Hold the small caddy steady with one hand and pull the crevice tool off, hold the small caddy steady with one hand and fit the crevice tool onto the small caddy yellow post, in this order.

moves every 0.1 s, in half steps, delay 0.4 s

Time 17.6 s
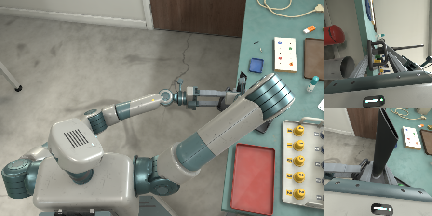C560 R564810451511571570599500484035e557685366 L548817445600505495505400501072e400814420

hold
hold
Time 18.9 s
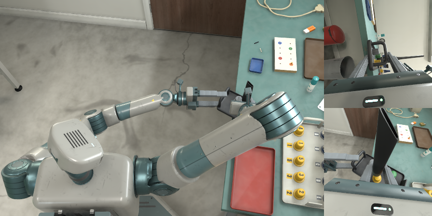C560 R567806435513570570598501481035e559682349 L548817444600505496505400501072e400814420

R498520498
R498522498
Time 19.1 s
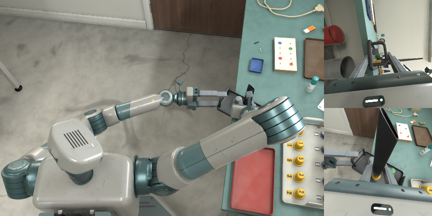C560 R568806432513570570598500481035e559683347 L548817444600505495505400501072e400814420

R498522498
hold
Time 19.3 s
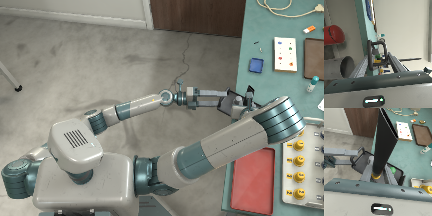C560 R568808432513571569598500481035e560683348 L548817444600505495505400501072e400814420

hold
hold
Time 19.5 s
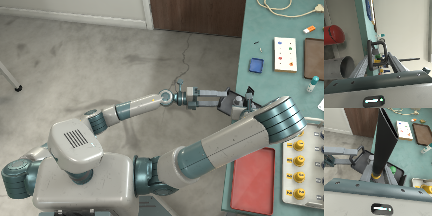C560 R568809432514571569598500481035e561685348 L548817444600505495505400501072e400814420

R498508498
R498516498
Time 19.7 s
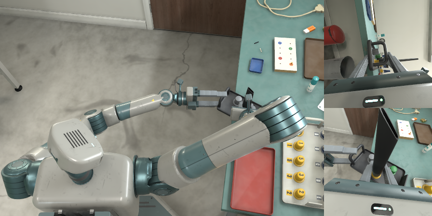C560 R568811432514571569598500481035e562686350 L548817444600505495505400501072e400814420

R498522498
R500526498
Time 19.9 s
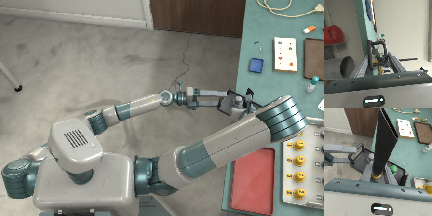C560 R568812432514571569598500481035e563687350 L548817444600504495504400501072e400814419

R500526498
R500530498
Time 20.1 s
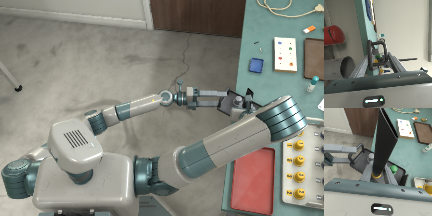C560 R568813432514571569598500481035e563687350 L548817444600504495504400500072e400814419

R500534498
R500534498
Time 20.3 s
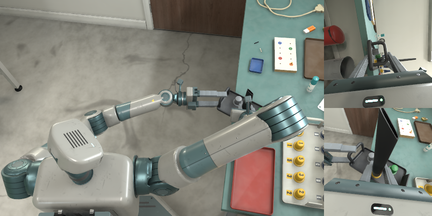C560 R568814432514571570598500481035e564688351 L548817444600504495504400500072e400815419

R500528498
hold
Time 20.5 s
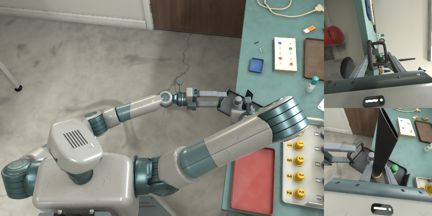C560 R568815432514570570598500481035e565690351 L548818444600503496503400500072e401816418

R500516498
R500506498
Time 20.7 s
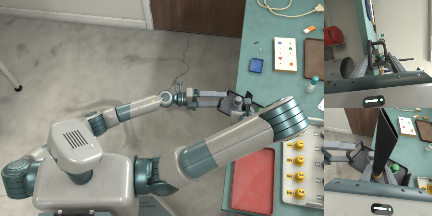C560 R568817432514570570598500481035e566691352 L548818444600503496503400500072e401816418

R500498498e493494509
R500490498
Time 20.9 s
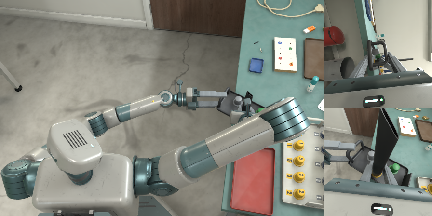C560 R568817432514570570598500481035e566692352 L548818444600504496503400500072e401816418

hold
hold
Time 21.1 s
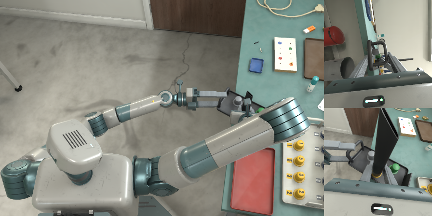C560 R568817432514570570598500481035e567692352 L548818444600504496504400500072e401816418

R498492496502500498500
hold
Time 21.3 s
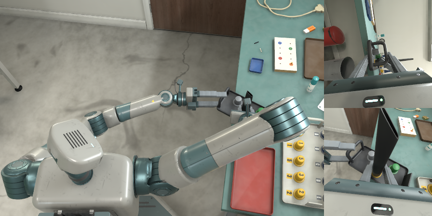C560 R568817432514570570598500481035e566692352 L548818445600504496504400500072e400815419

hold
hold
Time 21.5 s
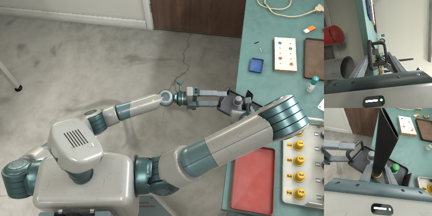C560 R568817432513571569598501480035e565691353 L548817445600505496505400501072e400814420

R498500500 L500504498502504504500
R498504500502500498521 L500500498504502498500
